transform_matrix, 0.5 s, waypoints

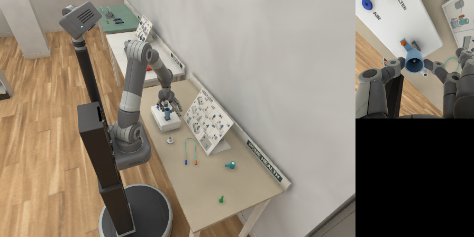R 387 319 175, 3 -3 -100, 80 -59 5, 35, tips 0 -31 175, 30 95 176, 0 27 177, -30 101 174. Base. Camera 0 -812 1169, 29 69 -67, 93 -36 3
matrix: 0.593 0.804 0.033 0.387 0.805 -0.592 -0.034 0.319 -0.007 0.047 -0.999 0.175; gripper: 0.035; thumb: 0.000 -0.031 0.175; index: 0.030 0.095 0.176; middle: 0.000 0.027 0.177; ring: -0.030 0.101 0.174
base: 0.000 0.000 0.000

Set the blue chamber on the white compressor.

matrix: 0.592 0.805 0.035 0.386 0.806 -0.592 -0.027 0.323 -0.001 0.044 -0.999 0.165; gripper: 0.020; thumb: 0.000 -0.012 0.169; middle: 0.000 -0.002 0.166
base: 0.000 0.000 0.001
